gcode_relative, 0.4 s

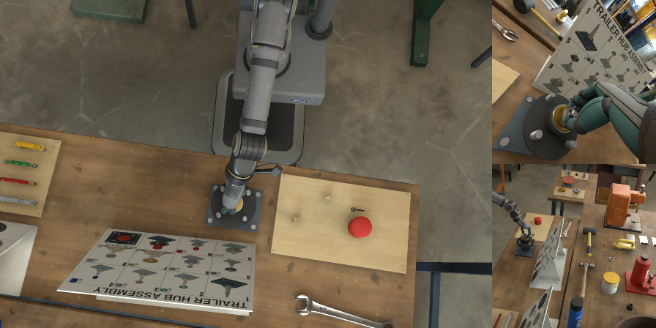R 538 -58 124, -2 1 -100, 92 -39 -2, 16, tips 14 25 104, 18 53 105, 3 55 106. Base. Camera 685 -26 1172, -23 -1 -97, -8 100 1

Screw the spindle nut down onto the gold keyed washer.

G91 G1 X0.9 Y-0.7 Z1.0 A-0.2 B-0.3 C-48.8 S1.7
